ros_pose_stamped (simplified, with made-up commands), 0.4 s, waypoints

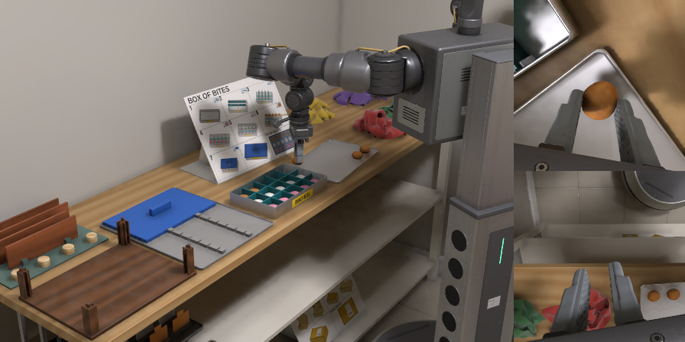R 382 -279 317, 1 0 -100, -62 78 0, 20. L 511 263 46, 0 0 -100, 94 -33 0, 32. Camera -1438 1388 991, 82 -41 -41, -45 -89 -1
right_pose: {position: {x: 0.3816, y: -0.2794, z: 0.3168}, orientation: {x: -0.330, y: 0.944, z: 0.001, w: 0.003}}
right_gripper: {position: 0.0199}
left_pose: {position: {x: 0.5108, y: 0.2634, z: 0.0464}, orientation: {x: 0.815, y: 0.580, z: 0.001, w: 0.001}}
left_gripper: {position: 0.0321}

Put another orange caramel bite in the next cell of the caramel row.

right_pose: {position: {x: 0.3815, y: -0.2796, z: 0.3174}, orientation: {x: -0.330, y: 0.944, z: 0.001, w: 0.004}}
left_pose: {position: {x: 0.4720, y: 0.3310, z: 0.0877}, orientation: {x: 0.817, y: 0.577, z: 0.000, w: -0.002}}
left_gripper: {position: 0.0309}
